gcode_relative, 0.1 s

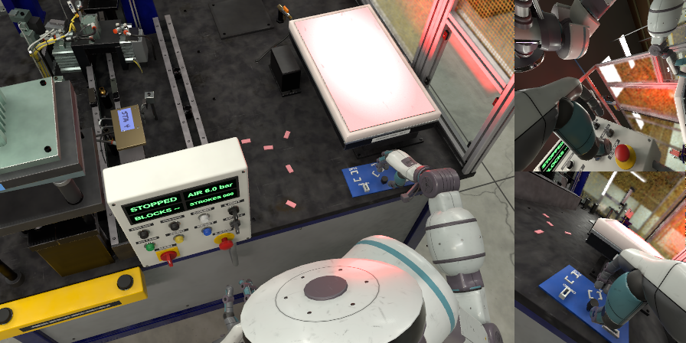R 323 -685 66, 24 -8 -97, 91 -32 25, 37, tips 21 29 153, 33 87 155, 9 87 154. L 335 -37 181, 78 -60 14, 48 44 -76, 50, tips 21 -23 153, 30 -93 154, 6 -93 154. Base. Camera -23 203 1413, 41 -36 -84, -68 -74 -1

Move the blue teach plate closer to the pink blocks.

T1 G91 G1 X0.7 Y-0.4 Z-3.5 A-0.2 B-0.1 C0.0 S37.6
T2 G91 G1 X0.0 Y0.0 Z0.0 A0.0 B0.0 C0.0 S50.4
